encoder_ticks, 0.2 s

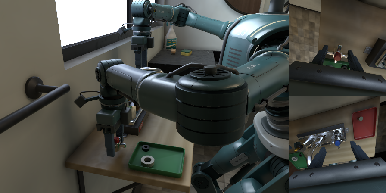R joints 104 18 -90 90 -76 95 -107, 446 -27 175, -1 0 -100, 0 -100 0, 72. L joints 89 63 -95 108 -92 85 -134, 432 295 36, -1 0 -100, 1 -100 0, 57. Torso joints 344. Base. Camera 229 762 392, 23 -89 -38, -97 -26 1
3236,2256,1028,3077,1187,3125,826,72,3057,2759,969,3279,998,3012,525,57,344,0,0,2048

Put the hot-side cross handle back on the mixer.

3235,2256,1027,3078,1185,3124,827,72,3123,2750,984,3284,1052,3074,537,46,346,0,0,2048
